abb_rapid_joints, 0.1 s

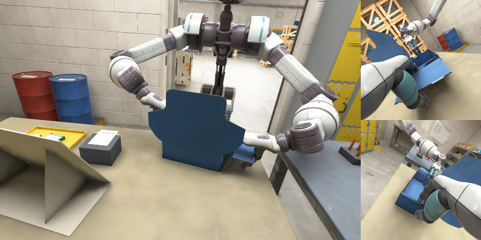R joints 83 48 -64 94 106 -63 -56, 704 -140 95, 1 15 -99, 3 99 15, 23, tips 21 35 154, 30 76 153, 6 81 155. L joints 73 43 -52 77 119 -69 -80, 744 165 43, 0 -41 -91, 2 91 -41, 58, tips 22 -20 152, 30 -98 155, 6 -98 156. Torso joints 460. Base. Camera 1394 99 498, -87 -23 -44, -28 96 6
T_ROB_R: MoveAbsJ [82.7,48.4,-63.8,93.7,106.1,-62.9,-56.5], vmax, fine, tool0;
T_ROB_R: g_MoveTo 22.9;
T_ROB_R: Set_thumb [21.1,35.4,153.6];
T_ROB_R: Set_index [29.7,76.2,152.8];
T_ROB_R: Set_middle [5.6,81.3,154.8];
T_ROB_L: MoveAbsJ [72.7,42.5,-52.2,76.8,118.8,-68.7,-80.1], vmax, fine, tool0;
T_ROB_L: g_MoveTo 57.9;
T_ROB_L: Set_thumb [22.0,-19.6,152.3];
T_ROB_L: Set_index [30.0,-97.6,155.1];
T_ROB_L: Set_middle [6.0,-98.2,155.7];
Set_torso [459.7];
Set_base [0.0,0.0,0.0];

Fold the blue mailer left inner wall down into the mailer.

T_ROB_R: MoveAbsJ [82.6,47.9,-64.6,93.1,105.0,-63.0,-56.2], vmax, fine, tool0;
T_ROB_R: g_MoveTo 23.9;
T_ROB_R: Set_thumb [21.0,35.9,153.5];
T_ROB_R: Set_index [29.8,82.9,155.4];
T_ROB_R: Set_middle [5.7,76.6,153.2];
T_ROB_L: MoveAbsJ [73.6,42.7,-52.6,76.8,118.2,-69.7,-79.5], vmax, fine, tool0;
T_ROB_L: g_MoveTo 44.3;
T_ROB_L: Set_thumb [22.1,-19.1,152.3];
T_ROB_L: Set_index [30.0,-95.5,155.1];
T_ROB_L: Set_middle [6.0,-96.2,154.9];
Set_torso [458.8];
Set_base [0.1,-0.1,0.0];
